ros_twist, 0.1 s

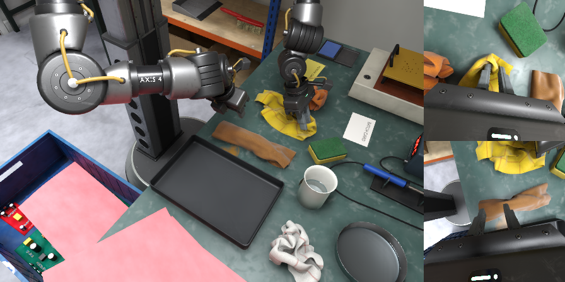R 358 -113 123, 8 42 -90, 100 -1 8, 39. L 531 41 34, 44 -1 -90, -1 -100 0, 18. Base. Camera 637 -634 741, -35 51 -79, 83 56 0

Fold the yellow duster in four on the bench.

right_twist: {linear: {x: 0.000, y: 0.000, z: 0.000}, angular: {x: 0.00, y: 0.00, z: 0.00}}
right_gripper: {position: 0.039}
left_twist: {linear: {x: 0.000, y: 0.000, z: 0.000}, angular: {x: 0.00, y: 0.00, z: 0.00}}
left_gripper: {position: 0.018}
cmd_vel: {linear: {x: 0.000, y: 0.000}, angular: {z: 0.00}}
